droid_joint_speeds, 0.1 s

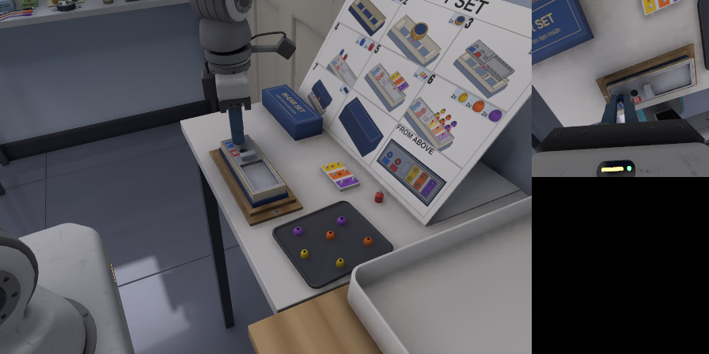R joints -29 13 122 -2 44 49, 429 200 56, 2 -1 -100, -32 -95 0, 11. Torso joints 344. Camera 225 -323 417, 34 69 -64, 89 -46 -2

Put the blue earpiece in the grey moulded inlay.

[-0.01, 0.03, 0.01, 0.00, -0.04, 0.01, 0.94, 0.000]
